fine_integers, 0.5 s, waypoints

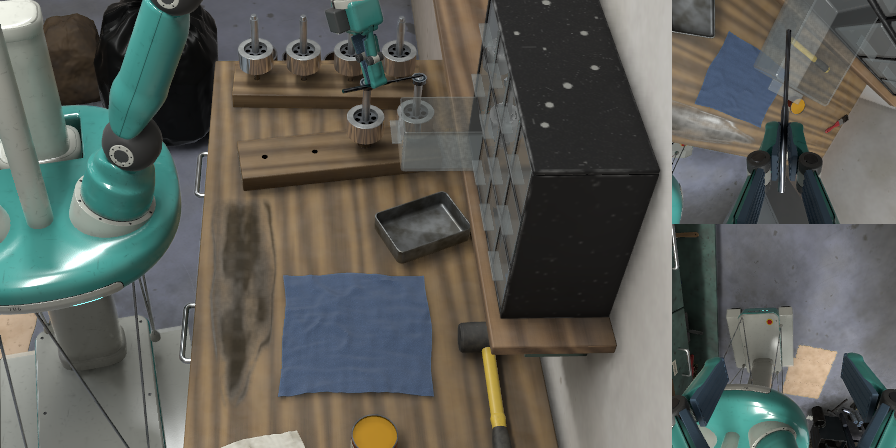R 524 -197 361, 0 0 -100, 0 -100 0, 96. L 248 596 526, 40 20 -90, 85 28 44, 6. Camera 1464 235 1540, -66 16 -73, 22 97 2
52368,-19725,36058,-31406,-1,-3,9598,24845,59605,52573,16629,23318,5909,628

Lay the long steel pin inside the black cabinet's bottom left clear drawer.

52386,-19716,36058,-31414,0,8,9600,31313,65019,50553,15523,23170,6406,0
